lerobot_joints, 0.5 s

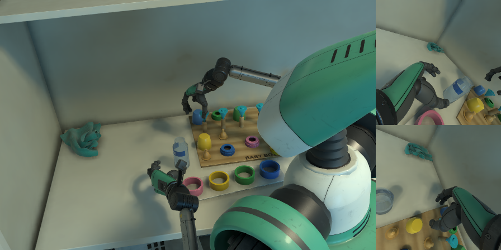R joints 68 54 -53 87 58 -67 24, 626 -302 142, 1 0 -100, 100 7 0, 52, tips 15 13 124, 24 80 125, 6 80 125, -10 40 66, -21 39 59. L joints 21 12 -41 100 -12 -33 109, 556 -80 71, 40 -85 -34, -90 -43 0, 74, tips 15 -2 124, 24 -91 126, 6 -91 125, -10 -40 66, -22 -39 59. Torso joints 256. Base. Camera -126 545 883, 56 -60 -57, -76 -65 -6
{"right_j1.pos": 67.9, "right_j2.pos": 53.6, "right_j3.pos": -53.2, "right_j4.pos": 87.2, "right_j5.pos": 57.9, "right_j6.pos": -67.4, "right_j7.pos": 24.0, "right_grip.pos": 54, "right_thumb_x.pos": 15.0, "right_thumb_y.pos": 13.1, "right_thumb_z.pos": 124.5, "right_index_x.pos": 23.6, "right_index_y.pos": 80.1, "right_index_z.pos": 125.5, "right_middle_x.pos": 5.8, "right_middle_y.pos": 79.9, "right_middle_z.pos": 125.2, "right_ring_x.pos": -9.8, "right_ring_y.pos": 40.2, "right_ring_z.pos": 65.6, "right_little_x.pos": -21.0, "right_little_y.pos": 38.6, "right_little_z.pos": 59.2, "left_j1.pos": 20.6, "left_j2.pos": 11.5, "left_j3.pos": -40.7, "left_j4.pos": 99.8, "left_j5.pos": -12.5, "left_j6.pos": -33.1, "left_j7.pos": 109.2, "left_grip.pos": 77, "left_thumb_x.pos": 15.3, "left_thumb_y.pos": -1.9, "left_thumb_z.pos": 124.3, "left_index_x.pos": 23.9, "left_index_y.pos": -91.0, "left_index_z.pos": 125.5, "left_middle_x.pos": 5.8, "left_middle_y.pos": -91.2, "left_middle_z.pos": 125.3, "left_ring_x.pos": -9.7, "left_ring_y.pos": -40.3, "left_ring_z.pos": 66.3, "left_little_x.pos": -21.6, "left_little_y.pos": -38.8, "left_little_z.pos": 59.4, "t1.pos": 255.6, "forward.pos": 0.0, "left.pos": 0.0, "turn_left.pos": 0.0}

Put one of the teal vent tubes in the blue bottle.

{"right_j1.pos": 67.4, "right_j2.pos": 53.9, "right_j3.pos": -51.3, "right_j4.pos": 76.8, "right_j5.pos": 61.1, "right_j6.pos": -63.4, "right_j7.pos": 14.2, "right_grip.pos": 54, "right_thumb_x.pos": 15.0, "right_thumb_y.pos": 13.0, "right_thumb_z.pos": 124.5, "right_index_x.pos": 23.6, "right_index_y.pos": 80.7, "right_index_z.pos": 125.5, "right_middle_x.pos": 5.8, "right_middle_y.pos": 80.0, "right_middle_z.pos": 125.2, "right_ring_x.pos": -9.9, "right_ring_y.pos": 40.2, "right_ring_z.pos": 65.7, "right_little_x.pos": -21.5, "right_little_y.pos": 38.7, "right_little_z.pos": 59.6, "left_j1.pos": 20.6, "left_j2.pos": 11.5, "left_j3.pos": -40.6, "left_j4.pos": 99.8, "left_j5.pos": -12.5, "left_j6.pos": -33.1, "left_j7.pos": 109.2, "left_grip.pos": 77, "left_thumb_x.pos": 15.3, "left_thumb_y.pos": -2.7, "left_thumb_z.pos": 124.3, "left_index_x.pos": 23.6, "left_index_y.pos": -91.2, "left_index_z.pos": 125.6, "left_middle_x.pos": 5.8, "left_middle_y.pos": -91.0, "left_middle_z.pos": 125.3, "left_ring_x.pos": -9.8, "left_ring_y.pos": -40.4, "left_ring_z.pos": 66.2, "left_little_x.pos": -21.5, "left_little_y.pos": -38.8, "left_little_z.pos": 59.3, "t1.pos": 255.4, "forward.pos": 0.0, "left.pos": 0.1, "turn_left.pos": 0.0}
